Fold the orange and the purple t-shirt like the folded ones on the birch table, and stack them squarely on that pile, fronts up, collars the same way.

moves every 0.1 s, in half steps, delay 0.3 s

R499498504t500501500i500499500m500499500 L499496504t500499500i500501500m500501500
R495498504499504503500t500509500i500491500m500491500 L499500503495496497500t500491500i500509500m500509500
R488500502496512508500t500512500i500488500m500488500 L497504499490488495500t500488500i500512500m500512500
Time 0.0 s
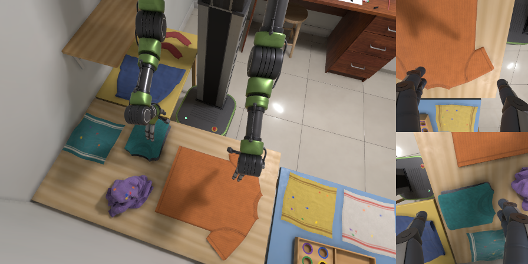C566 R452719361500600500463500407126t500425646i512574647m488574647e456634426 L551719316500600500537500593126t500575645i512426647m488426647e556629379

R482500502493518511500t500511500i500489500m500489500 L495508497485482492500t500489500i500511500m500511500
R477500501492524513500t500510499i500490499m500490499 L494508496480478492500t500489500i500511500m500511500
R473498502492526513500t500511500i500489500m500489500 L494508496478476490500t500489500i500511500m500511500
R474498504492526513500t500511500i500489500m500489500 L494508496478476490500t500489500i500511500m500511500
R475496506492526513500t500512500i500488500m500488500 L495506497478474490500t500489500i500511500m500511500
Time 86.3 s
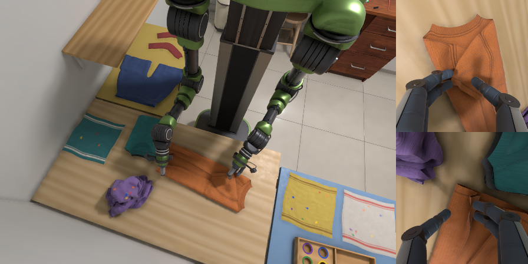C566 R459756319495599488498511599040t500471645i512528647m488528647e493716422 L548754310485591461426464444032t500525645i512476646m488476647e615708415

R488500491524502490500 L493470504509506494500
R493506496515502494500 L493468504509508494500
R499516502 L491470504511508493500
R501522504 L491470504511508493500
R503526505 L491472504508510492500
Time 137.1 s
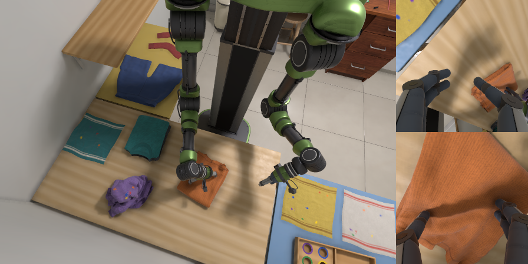C566 R509763307500600500402500478121t500430645i512568647m488568647e491712390 L581731297476596490411474462043t500530645i512471647m488471647e596716388

hold
hold
Rm500501500
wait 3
Ri500500499
Ri500500499
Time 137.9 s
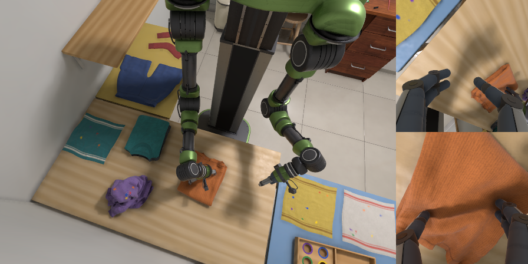C566 R508763308500600500404500471121t500430645i512568646m488569646e491712389 L581731297476596490411474462043t500530645i512471647m488471647e596716388

R500502502500496500500i500501500
R500502502500492500500
R500502500500488500500i500500501
R498500500500484498500
R498500500500484498500
R499502502500484498500i500499500
R500502502500488500500m500500501
Ri500499500m500499501
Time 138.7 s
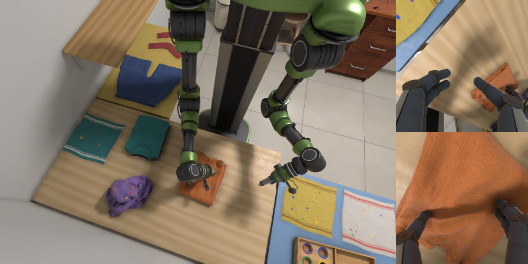C566 R508763308500600500407500465122t500430645i512570647m488569646e491711388 L581731297476596490411474462043t500530645i512471647m488471647e596716388

hold
Rt500499500
Ri500498501
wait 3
B499500500
Rt500501500m500498500 B497500500
B496500500
B495500500
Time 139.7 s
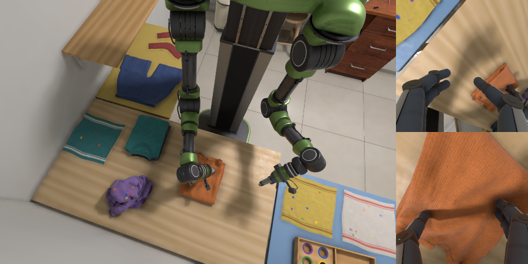C566 R508763308500600500409500459122t500430645i512569647m488569647e491711387 L581731297476597490411474462043t500530645i512471647m488471647e596716388

B495500500
B494500500
B493500500
Rt500499500i500498500 B492500500
B492500500
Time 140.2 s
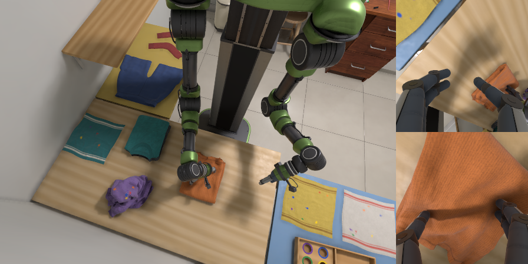C566 R509763310500600500409500459121t500431646i512569647m488569646e492711389 L582731299476596490411474462043t500530645i512471647m488471647e596716390

B491500500
B491500500
Ri500498501 B490500500
B490500500
B489500501
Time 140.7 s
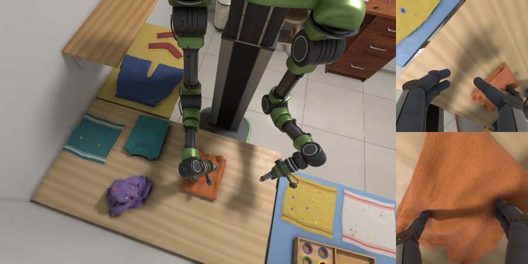C566 R510763314500600500409500459121t500430646i512568646m488569646e493711393 L583731303476596490411474462043t500530645i512471647m488471647e597716393

B489500501
B489500500
B489500500
B489500500
Ri500499501 B488500500
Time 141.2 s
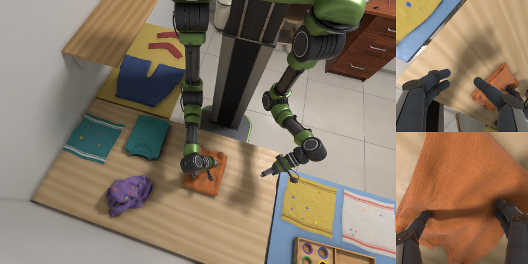C566 R512763319500600500409500458121t500430646i512568647m488569646e495711398 L585731308476597490411474462043t500530645i512471647m488471647e599716399

B489500500
B489500500
Ri500498500 B490500500
Rt500501500 B490500500
Rm500499501 B490500500
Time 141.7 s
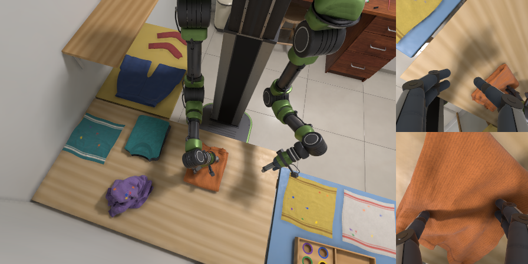C566 R514763324500600500409500458121t500430646i512569647m488569646e496711403 L586731314476597490411474462043t500530645i512471647m488471647e601716404

B490500500
B491500500
B493500500
Rt500499500 B493500500
B494500500
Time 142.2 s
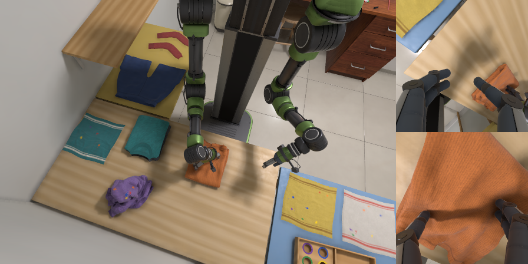C566 R515763329500600500409500458121t500431646i512569646m488569647e498711408 L588731319476597490411474462043t500530645i512471647m488471647e602716409

B494500501
B496500501
Rm500498500 B496500500
hold
B498500500
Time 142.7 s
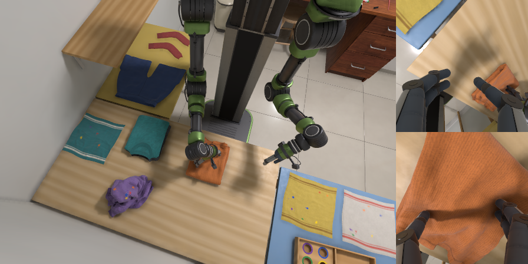C566 R516763332500600500409500458121t500430646i512569646m488569647e499711412 L589731322476597490411474462043t500530645i512471647m488471647e603716413

Ri500499501
hold
B499500500
B497500500
B495500500
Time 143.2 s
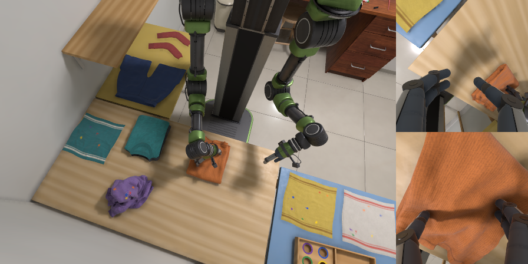C566 R517763334500600500409500458121t500430646i512569646m488569646e499711413 L589731323476597490411474462043t500530645i512471647m488471647e604716414

B494500500
B494500500
B493500500
B492500500
Ri500498500 B491500500
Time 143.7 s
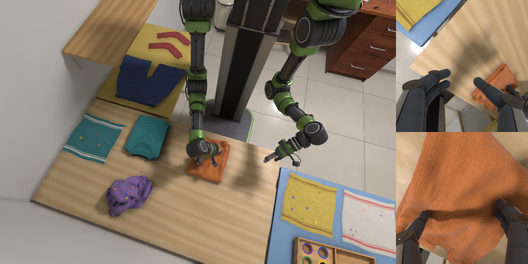C566 R517763335500600500409500458121t500430646i512569647m488569646e500711414 L590731325476597490411474462043t500530645i512471647m488471647e604716416

B490500500
B489500500
B489500500
B489500500
B489500500
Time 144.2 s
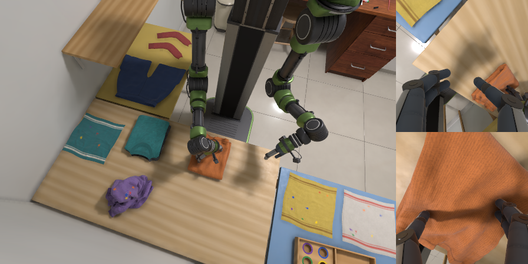C566 R518763339500600500409500458121t500430646i512568647m488569646e501711418 L591731329476597490411474462043t500530645i512471647m488471647e606716420

Rm500499501 B489500500
B489500500
B490500501
B490500501
Ri500499501 B491500500
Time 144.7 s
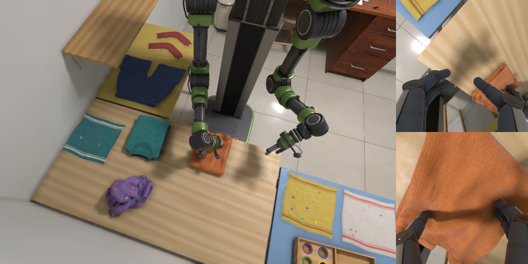C566 R520763345500600500409500458121t500430646i512568647m488569646e503711424 L593731335476597490411474462043t500530645i512471647m488471647e607716425

B491500500
Rt500501500 B492500500
B493500500
Rm500498500 B495500500
Ri500498500 B496500500
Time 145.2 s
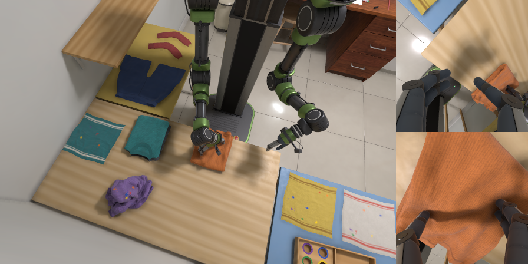C566 R522763350500600500409500458122t500430646i512569647m488569647e504711429 L594731340476596490411474462043t500530645i512471647m488471647e609716430

Rt500499500 B497500500
hold
hold
hold
R500500502500500500500
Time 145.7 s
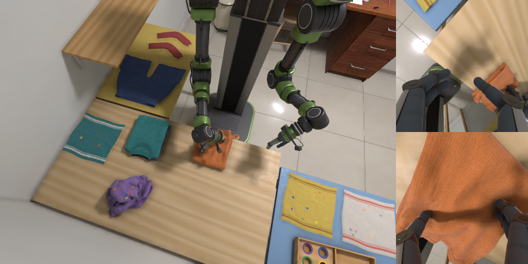C566 R523763352500600500409500458120t500431646i512569647m488569646e505711431 L595731342476597490411474462043t500530645i512471647m488471647e610716433

hold
R501498506
R503500512
R504500518
R504500519
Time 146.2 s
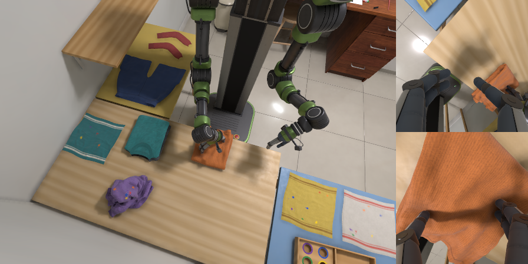C566 R523763352500600500409500458121t500430646i512568646m488568646e505711431 L595731342476597490411474462043t500530645i512471647m488471647e610716433

R504500516i500499501
hold
hold
Ri500499500
Rm500499501
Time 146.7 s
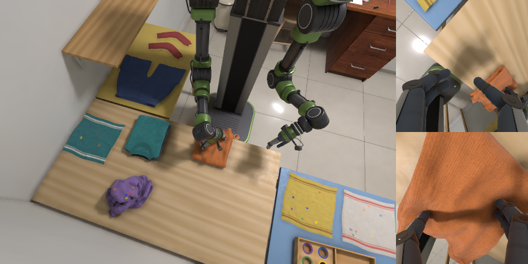C566 R523763355500600500409500458121t500430646i512569647m488568647e505712434 L595731342476596490411474462043t500530645i512471647m488471647e610716433

hold
Rt500500499
R500496502t500507500i500493500m500493500 L499498504t500507500i500493500m500493500
R500484502498504498500t500512500i500488500m500489500 L496500509498500502500t500515500i500485500m500485500
R500472502495508497500t500513500i500488500m500489499 L493500514t500522500i500478500m500478500
R498464502493512495500t500511500i500489500m500489500 L490500519497498505500
R498460502491512496500t500508501i500494501m500495501 L489500523497498507500
R498460502491512496500t500518501i500486501m500487501 L487502525495498507500
R500462502491512496500t500523499i500482500m500483500 L488504527495498507500
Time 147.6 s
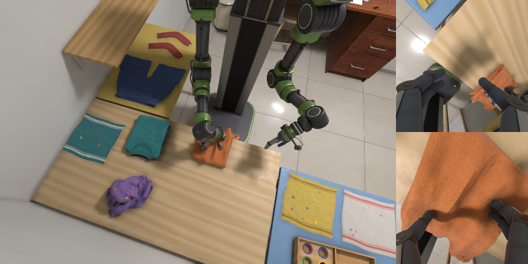C566 R523761355500600499408500460101t500440645i512559647m488559647e505712435 L595731343475596489412473462068t500543646i512458647m488458647e609716434

R501466504493514495500t500497499i500501499m500500499 L486504528496498509500
R499468504493516495500 L484504530496498509500
R497470505494522491500 L482504531496498509500
R494474508493528487500 L481506533496496509500
R491476514494532485500 L481508533494496510500
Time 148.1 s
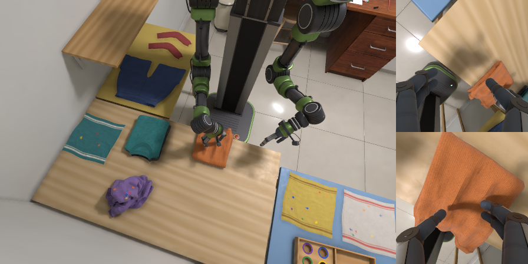C566 R524753355503600492405500468064t500461646i512542647m488543647e505713439 L592731348470595486414467462088t500553645i512448647m488448647e608715442

R490476521494534483500 L481508533494496512500
R485478526494534483500 L479510534494498512500
R484478530494534481500 L482508529496498509500
R481480535494536481500
R483482535496532482500
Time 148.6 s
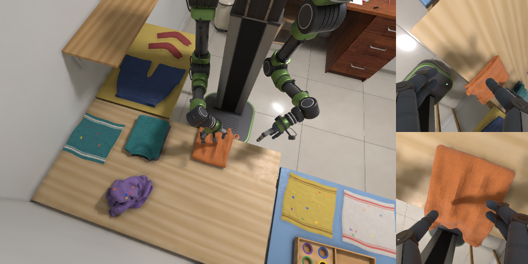C566 R522747357509599487401508488087t500447645i512552646m488552647e504714446 L588733354464592482417460461088t500553645i512448647m488448647e605713452

R489488523
R494494512
hold
hold
hold
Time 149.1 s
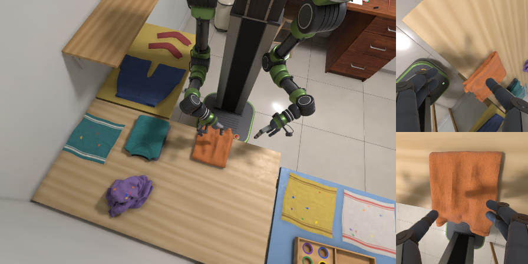C566 R519743363518596480403521511087t500447645i512552646m488552647e504716458 L586734358461590480419456461088t500553645i512448647m488448647e604711458

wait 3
L501500504
hold
hold
L500498502
hold
hold
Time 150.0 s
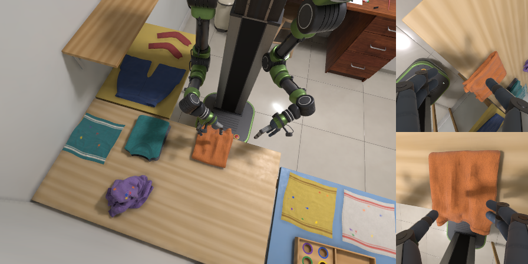C566 R519743363518596480403521511087t500447645i512552646m488552647e504716459 L586734358461590480419456461088t500553645i512448647m488448647e604711458

B497500500
B486500500
B470500500
B457500500
B453500499
R502496508498502500500 B458500499
R499502496 B472500500
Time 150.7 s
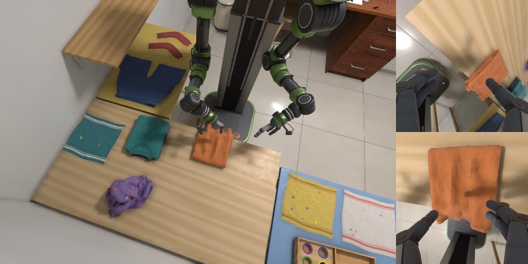C566 R520744367519596481403521511087t500447645i512552646m488552647e506716464 L587735362461590481419457461088t500553645i512448647m488448647e606711463

hold
hold
hold
hold
hold
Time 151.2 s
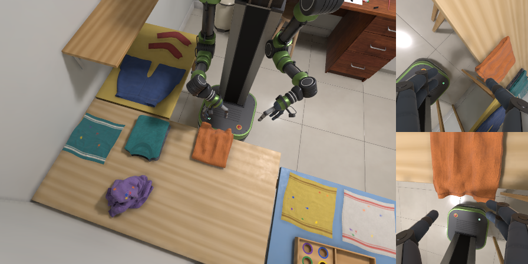C566 R526742387518596479403521512087t500447645i512552646m488552647e511716481 L593733382460590479419455461088t500553645i512448647m488448647e611711480

hold
hold
hold
hold
hold
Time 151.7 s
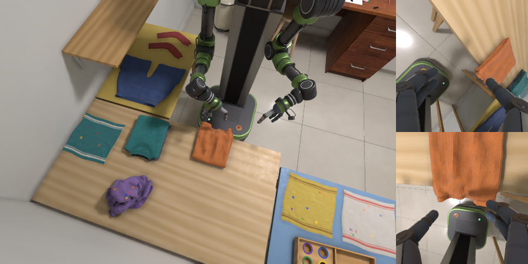C566 R525743385518596479403521512087t500447645i512552646m488552647e511716481 L592734379461590480419456461088t500553645i512448647m488448647e610711479

hold
hold
R495498505500506498500 L493498497
R490500509499510494500 L487500489
R486500509498516492500 L479500482
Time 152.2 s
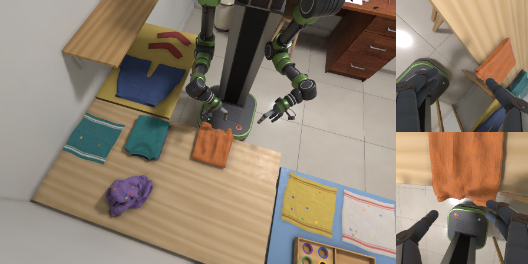C566 R525743385518596480403521512087t500447645i512552646m488552647e511716480 L592734379461590480419456461088t500553645i512448647m488448647e611711479

R484500512498518490500 L477502481498500502500
R482500512497520488500 L475502481
R480500513497522488500 L473502480
R480502513499522488500 L471502480498500502500
R480502513499524488500 L469504480
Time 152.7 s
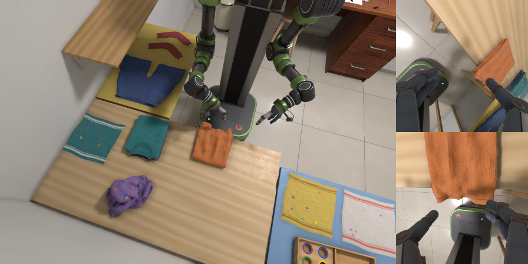C566 R523743386520595478405525519087t500447645i512552646m488552647e511716484 L589734376461590480419456461088t500553645i512448647m488448647e613712477

R480504513497524486500 L470508484
R481504515497526486500 L468508487498500502500
R480504513497526486500 L468508493
R480504513497526486500 L469508499499498504500
R480504513497528486500 L470510503497498505500
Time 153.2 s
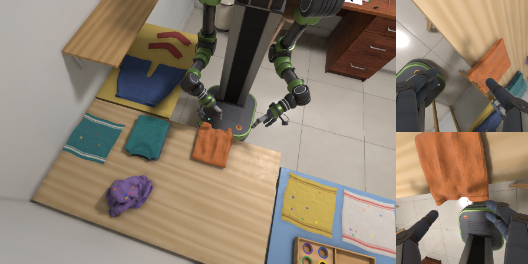C566 R519744388525593473412533534087t500447645i512552646m488552647e513715490 L583735372459589480420455461088t500553645i512448647m488448647e616713474

R482506512497528486500 L471512507495496507500
R484506510496528484500 L470516511494496510500
R484508510496528484500 L470518513492494512500
R484510510494526485500 L470522513492494512500
R486510509493526485500 L468524513492494512500
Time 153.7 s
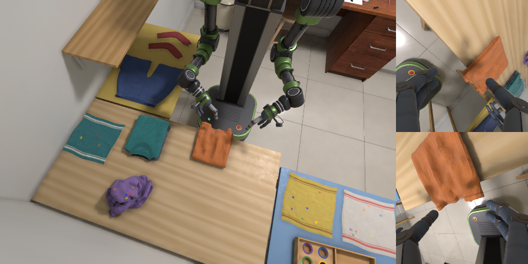C566 R515745390528589465425543550087t500447645i512552646m488552647e517714498 L576737371457588478421452461088t500553645i512448647m488448647e618713475

R488512509491526486500 L468526513494494512500
R487514507489526488500 L466528514494494512500
R487518507489526488500 L466528514494494512500
R489518507491524488500 L466532514494494510500
R491520504491524488500 L466530514494494510500
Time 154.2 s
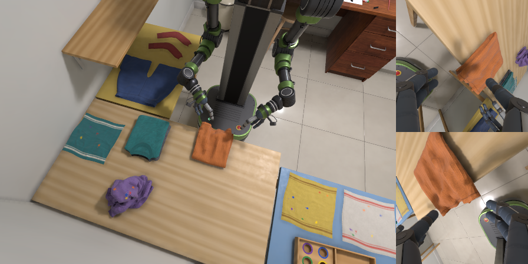C566 R512747392531584456441553561087t500447645i512552646m488552647e522713505 L569742373451583472427444460088t500553645i512448647m488448647e621711481

R493520504491522488500 L469532515494494510500
R493520504491520490500 L471530515494496510500
R493518504491520490500 L472530513494496510500
R495516503492518492500 L472528513495496507500
R496514501494516491500 L476524512495496507500
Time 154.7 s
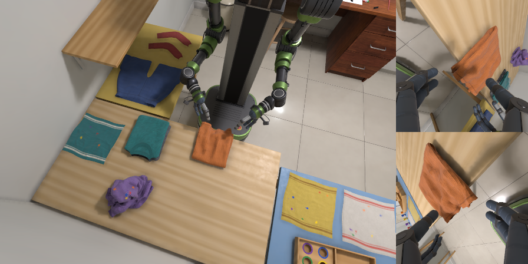C566 R510751392529578445458562566087t500447645i512552646m488552647e526710511 L562748376446578467434437460088t500553645i512448647m488448647e626709484

R498512502497510495500 L483516508
R498506500
hold
hold
hold
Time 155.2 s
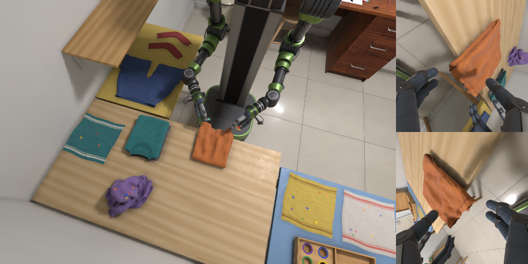C566 R508754393527573438471568567087t500447645i512552646m488552647e528709514 L556754378443573463438432460088t500553645i512448647m488448647e630708484

hold
hold
L500500500
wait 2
R502502498t500506500i500494500m500495500 L498504498t500495500i500504500m500505500
R503506495 L495506497
R506512490i500494500m500495500 L490512494t500495500i500504500
R507516486i500499500m500499500 L488516492t500496500i500505500m500505500
R508520482t500507500i500495500m500495500 L485520489i500502500m500502500
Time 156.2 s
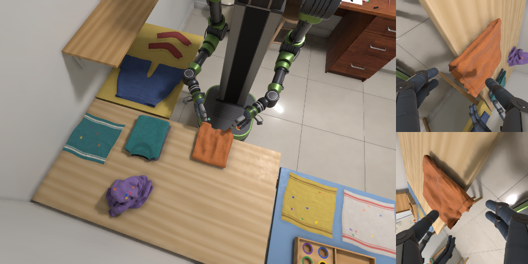C566 R508755392527573437471568567083t500450645i512549646m488550647e528709514 L556755378443573462439432460084t500551645i512450647m488450647e631708484

R510524479t500502500i500498500m500497500 L483522488t500490500i500507500m500508500
R511526477500502500500t500505500i500496500m500496500 L481526488t500497500i500502500m500502500
R511526477t500498500i500500501m500499500 L479528488502500500500t500501500
R511526477 L479526488m500498500
R510526479i500501500 L479526488
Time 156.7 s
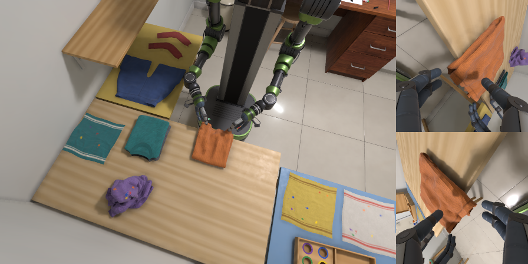C566 R510759389527573437471568567071t500456645i512544646m488545647e525710512 L553759376443573462439432461069t500543645i512456647m488457647e630710481

R510522479t500499500 L481522490t500501500
R509520484 L486520491
R507516486 L488516492
R506512488 L490512494
hold
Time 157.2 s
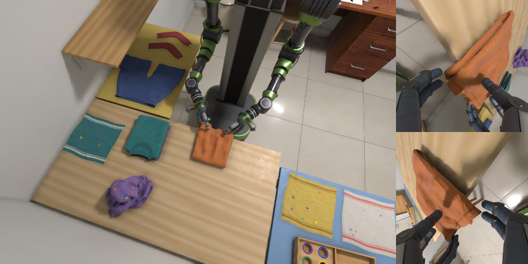C566 R512764384526573437472568568072t500455645i512544647m488544647e521711509 L548764373443573463438432460072t500545645i512456647m488456647e629712475

hold
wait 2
Rt500505500i500495500m500495500 Lt500495500i500505500m500505500
hold
Rt500505500i500495500m500495500 L500500500t500495500i500505500m500505500
Rt500505500i500495500m500495500 Lt500495500i500505500m500505500
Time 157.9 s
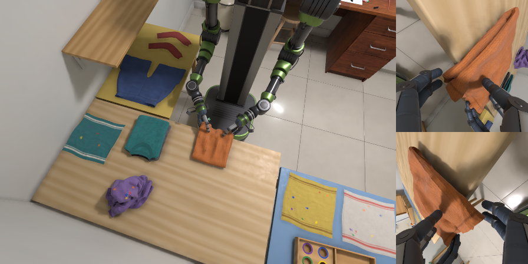C566 R513766382526573437472568568072t500455645i512544647m488544647e519712507 L547766372443573463439432460072t500545645i512456647m488456647e629712473

Rt500505500i500495500m500495500 Lt500495500i500505500m500505500
Rt500505500i500495500m500495500 Lt500495500i500505500m500505500
Rt500505500i500495500m500495500 Lt500495500i500505500m500505500
Rt500505500i500495500m500495500 Lt500495500i500505500m500505500
Rt500505500i500495500m500495500 Lt500495500i500505500m500505500
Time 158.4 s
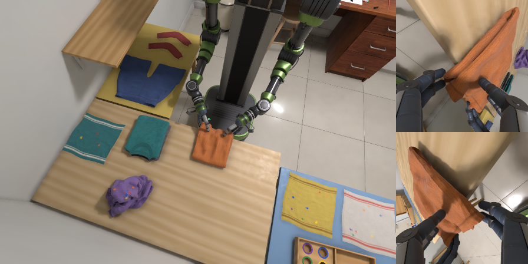C566 R513766382526573437472568568058t500462645i512537647m488537647e519712507 L547766372443573463438432460058t500538646i512463647m488463647e629712472

Rt500505500i500495500m500495500 Lt500495500i500505500m500505500
Rt500505500i500495500m500495500 Lt500495500i500506500m500505500
Rt500505500i500495500m500495500 Lt500495500i500506500m500506500
Rt500505500i500495500m500495500 Lt500495500i500506500m500506500
Rt500505500i500495500m500495500 Lt500495500i500506500m500506500
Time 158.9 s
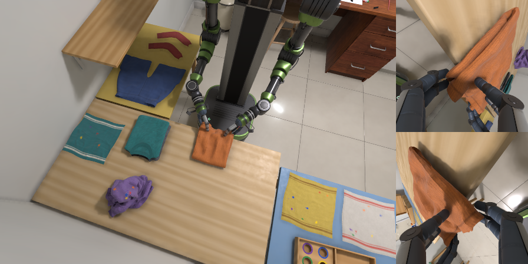C566 R513766382526573437472568568044t500469645i512530647m488530647e519712507 L547766372443573463438432460044t500531646i512470647m488470647e629712472

Rt500505500i500495500m500495500 Lt500495500i500506500m500506500
Rt500505500i500495500m500495500 Lt500495500i500506500m500506500
Rt500505500i500495500m500495500 Lt500495500i500506500m500506500
Rt500505500i500495500m500495500 Lt500495500i500506500m500506500
Rt500505500i500495500m500495500 Lt500494500i500506500m500506500
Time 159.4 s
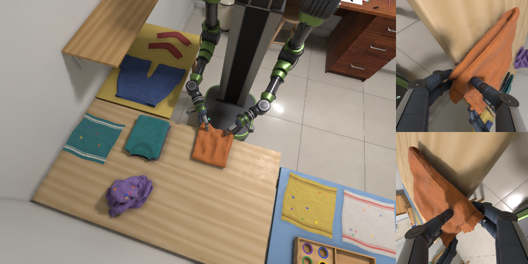C566 R513766382526573437472568568030t500476645i512523647m488523647e519712507 L547766372443573463439432460029t500524646i512478647m488478647e629712472

Rt500505500i500495500m500495500 Lt500494500i500506500m500506500
Rt500505500i500495500m500495500 Lt500494500i500506500m500506500
Rt500506500i500495500m500494500 Lt500493499i500506499m500506499
Rt500506500i500495500m500494500 Lt500493499i500507499m500507499
Rt500507500i500494500m500494500 Lt500498499i500507499m500506499
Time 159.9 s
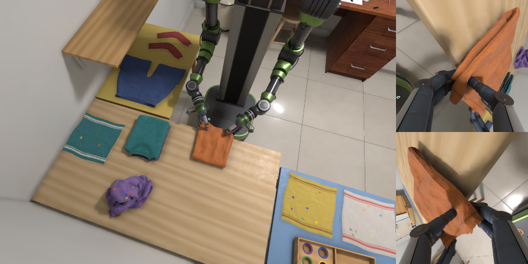C566 R513766382526573437472568568016t500483646i512516647m488516647e519712507 L547766372443573463439432460014t500517646i512486647m488486647e629712472

Rt500502499i500494499m500493499 Lm500506499
Ri500493499m500493499 Li500507499m500506500
Ri500493499m500492499 Li500507499m500506500
Rm500493499 Li500507499m500506499
Ri500494500m500492499 Lt500492497i500506497m500505497
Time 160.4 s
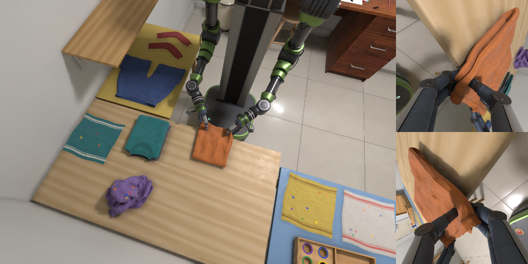C566 R513766382527573437472568567008t500485647i512510647m488510648e519712507 L547766372443573463439432460007t500516646i512492648m488493647e629712472

Ri500493500 L500500500t500483493i500512494m500511494
Rt500508497i500495498m500494497 Lt500476488i500518490m500516491
Rt500514495i500491495m500490495 Lt500475488i500518490m500517491
Rt500511496i500494496m500493496
hold
hold
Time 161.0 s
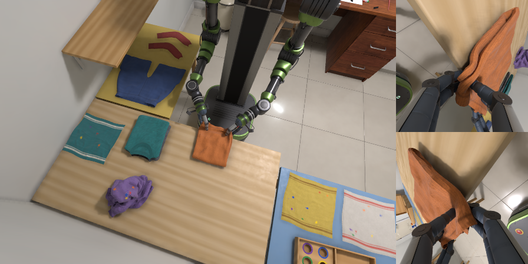C566 R513766382526573437472568568005t500483647i512505648m488505648e519712507 L547766372443573463439432460001t500515645i512496647m488497646e629712473

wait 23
R500490500 L500490500502500500500
R500480500502500500500 L500480500
R500470500504500499500 L500470498504500499500
R500466498 L500466498504500499500
R500462498504500499500t500511496i500493497m500492497 L500462498506500499500
R500460498506500499500i500492497 L500458498
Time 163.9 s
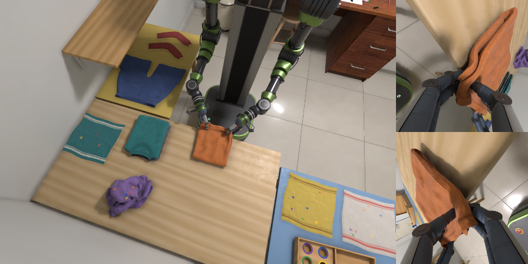C566 R513764382527573438472568568004t500484646i512506647m488505647e519712508 L547765372443574464438432459001t500514645i512496647m488497646e629712473

R500456498506500499500t500512496m500491497 L499454496506500499500
R497452497506500499500t500513495i500491496m500490496 L499452496506500499500
R497448495506500499500t500514495i500490496 L499450494506500499500
R496446493506500499500t500515494i500489495m500489495 L498448492506500499500
R498444490508500498500 L497444488508500498500
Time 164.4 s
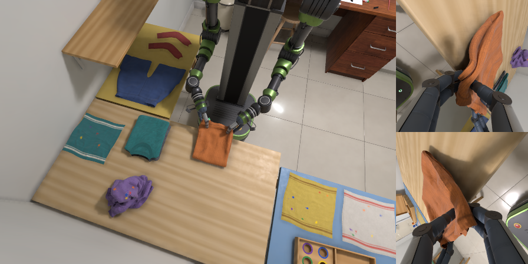C566 R513756382527576441472565570003t500485646i512506647m488505647e520712508 L547756372444576467438435457001t500514645i512496647m488497646e629712473

R497440486507500496500t500516493i500488494m500488494 L497440486508500498500
R494436483507500496500t500517493m500487494 L496436482508500498500
R493434479507500496500t500518493i500487494 L493434479508500498500
R493432479510500498500t500518492m500486494 L493432477509500496500
R493430479510502498500t500519492i500486494 L493430477509500496500
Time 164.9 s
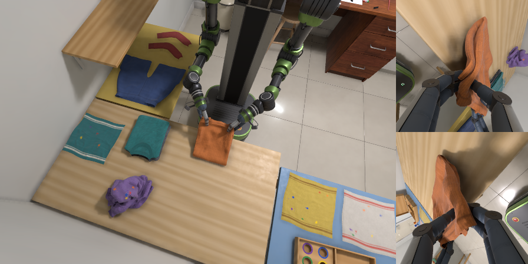C566 R512745379529578445473562574002t500485646i512505647m488504647e519713506 L546745369445578471437438453001t500514645i512496647m488497646e627713471

R494430481510502498500i500486493m500486493 L496428481509500496500
R496430484510500498500t500519491m500485493 L498428484510500498500
R498428490510500498500t500520491i500485493 L498428490508500498500
R497426497508498498500 L499426496506502501500
R494422501508498498500m500484492 L497422503504506501500
